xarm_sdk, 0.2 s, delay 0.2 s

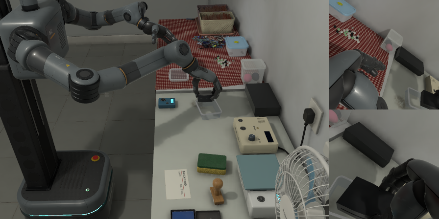R 725 -181 105, 2 1 -100, 100 -1 2, 45, tips 17 16 124, 26 76 125, 6 77 125, -15 70 121. L 570 112 199, 30 -86 -41, -85 -43 31, 96, tips 17 13 122, 29 -106 124, 6 -107 125, -18 -107 121. Camera 586 -1279 786, -2 82 -56, 100 0 -3
right.set_servo_cartesian([725.3, -181.0, 105.2, 178.8, -0.6, 89.2])
right.set_gripper_position(395)
right.move_thumb(16.7, 15.7, 123.7)
right.move_index(26.2, 76.4, 124.6)
right.move_middle(5.6, 77.1, 124.9)
right.move_ring(-14.7, 70.3, 121.1)
left.set_servo_cartesian([569.5, 112.4, 198.8, 143.0, -59.4, -29.9])
left.set_gripper_position(850)
left.move_thumb(16.8, 12.6, 122.0)
left.move_index(29.1, -105.9, 123.5)
left.move_middle(5.6, -106.9, 124.6)
left.move_ring(-18.0, -107.0, 121.0)

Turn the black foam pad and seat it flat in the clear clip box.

right.set_servo_cartesian([746.3, -158.8, 94.5, 180.6, 1.7, 101.2])
right.set_gripper_position(355)
right.move_thumb(16.9, 18.6, 123.5)
right.move_index(26.2, 75.2, 124.5)
right.move_middle(5.6, 75.1, 124.4)
right.move_ring(-15.0, 71.0, 121.2)
left.set_servo_cartesian([569.5, 112.5, 198.8, 143.0, -59.4, -29.9])
